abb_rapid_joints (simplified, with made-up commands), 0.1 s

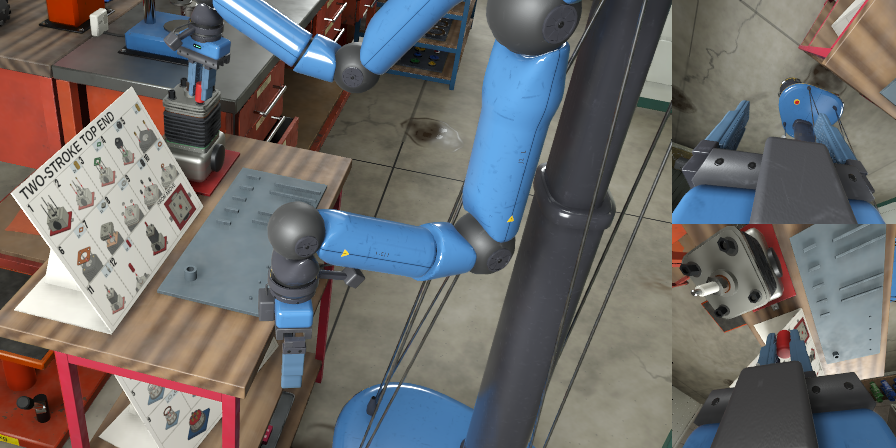R joints 8 28 91 0 -113 105, 594 -289 1057, 9 -1 -100, -91 40 -9, 19. L joints 26 -7 120 0 -113 -16, 347 347 967, 0 0 -100, 17 -99 0, 94. Torso joints 802. Base. Camera 309 1145 1775, -1 -81 -58, -100 -4 8
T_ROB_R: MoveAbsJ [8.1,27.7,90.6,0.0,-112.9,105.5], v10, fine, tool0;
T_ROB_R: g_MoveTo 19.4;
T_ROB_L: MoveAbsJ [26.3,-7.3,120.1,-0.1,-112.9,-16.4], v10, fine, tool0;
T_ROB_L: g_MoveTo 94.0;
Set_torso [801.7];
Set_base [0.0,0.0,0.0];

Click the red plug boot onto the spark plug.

T_ROB_R: MoveAbsJ [12.3,31.9,88.3,-0.1,-112.7,106.8], v400, fine, tool0;
T_ROB_R: g_MoveTo 0.1;
Set_base [0.0,0.1,0.0];
